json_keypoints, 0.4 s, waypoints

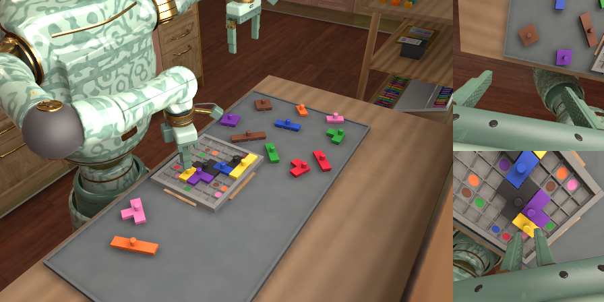R 402 -37 872, 0 0 -100, 82 -58 0, 18. L 321 351 1021, 0 0 -100, 0 -100 0, 110. Base. Camera 929 -578 1491, -47 63 -62, 82 57 -3
{"right": {"points": [401.8, -36.8, 992.5, 386.1, -25.6, 872.5, 417.5, -47.9, 872.5]}, "left": {"points": [321.5, 351.3, 1141.4, 321.5, 286.2, 1021.5, 321.4, 416.2, 1021.4]}, "base": [0.0, 0.0, 0.000]}

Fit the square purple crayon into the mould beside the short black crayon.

{"right": {"points": [413.6, -109.4, 1036.3, 390.9, -94.2, 916.3, 435.6, -125.3, 916.3]}, "left": {"points": [321.6, 351.2, 1141.0, 321.6, 286.2, 1021.0, 321.5, 416.2, 1021.0]}, "base": [0.1, 0.7, -0.001]}
